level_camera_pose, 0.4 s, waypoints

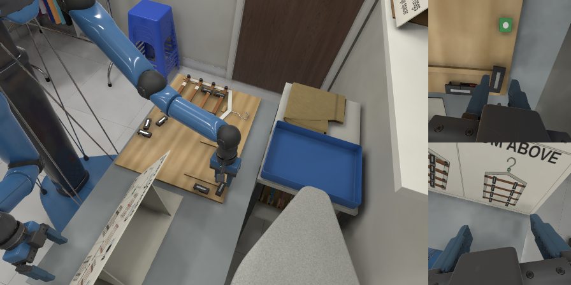R -372 833 219, 47 88 -13, 6 -18 -98, 94. L 107 857 505, 4 100 -8, 91 -7 -40, 32. Base. Camera 920, 7 78 62, 100 -8 0
R407708305547588487506482402094 L527714376504600492591493460032 B500500500

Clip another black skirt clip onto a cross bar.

L527721377504600493591493459032
